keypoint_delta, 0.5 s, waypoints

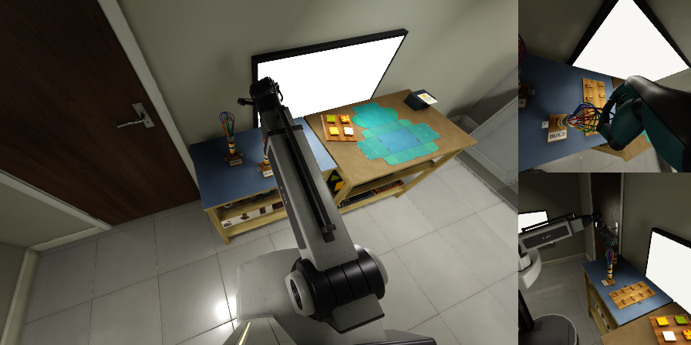R 46 576 619, 6 99 -13, 30 11 95, 0, tips 17 41 103, 20 50 101, 7 34 79, -8 30 71, -17 31 64. Base. Camera 892, 0 84 55, 100 0 0

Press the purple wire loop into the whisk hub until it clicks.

R500505500499500497502501505t500501500i500500499m500500500r500500498l501500501 B500500500
